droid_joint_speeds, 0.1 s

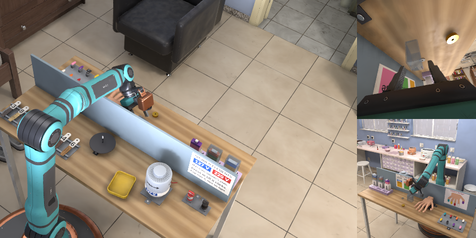R joints -6 2 109 -36 81 113, 633 -73 75, -8 -58 -81, 99 -14 0, 58. Base. Camera -483 -758 1583, 61 27 -75, 53 -84 13

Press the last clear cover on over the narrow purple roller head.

[0.02, 0.01, 0.05, -0.01, -0.06, 0.02, 0.47, 0.000, 0.000, 0.00]
